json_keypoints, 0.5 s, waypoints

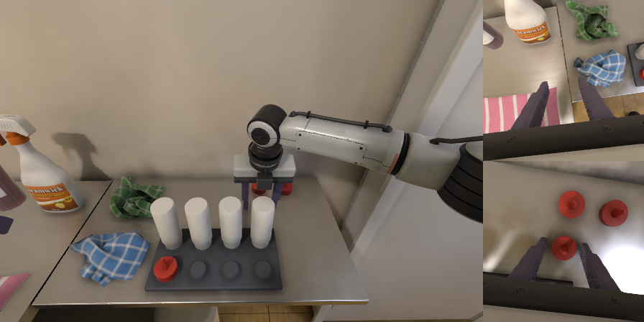R 560 -48 931, 17 0 -99, 0 -100 0, 62. L 372 408 1090, 42 0 -91, 0 -100 0, 55. Base. Head 0 37. Camera 157 0 1378, 80 0 -60, 0 -100 0
{"right": {"points": [539.4, -47.9, 1049.2, 560.0, -7.1, 930.8, 559.9, -89.3, 931.0]}, "left": {"points": [321.7, 408.0, 1198.8, 372.1, 370.3, 1090.1, 372.4, 444.8, 1089.9]}, "base": [0.0, 0.0, 0.000], "head": [0.001, 0.648]}

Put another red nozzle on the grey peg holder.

{"right": {"points": [539.6, -48.2, 1045.8, 560.3, -9.3, 927.6, 560.2, -87.4, 927.7]}, "left": {"points": [321.6, 408.1, 1198.7, 372.0, 370.4, 1089.9, 372.3, 444.9, 1089.8]}, "base": [-0.2, 0.0, 0.000]}
